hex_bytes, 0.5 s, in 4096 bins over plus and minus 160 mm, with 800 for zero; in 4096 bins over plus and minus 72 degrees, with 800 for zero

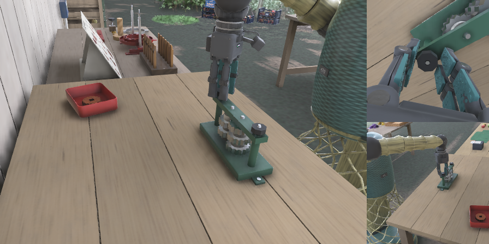R 112 289 675, 0 100 0, -49 0 -87, 36. Base. Camera 418, 2 50 86, 100 -4 0

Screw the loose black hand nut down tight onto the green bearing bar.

8007FD80580180062AA09800800800
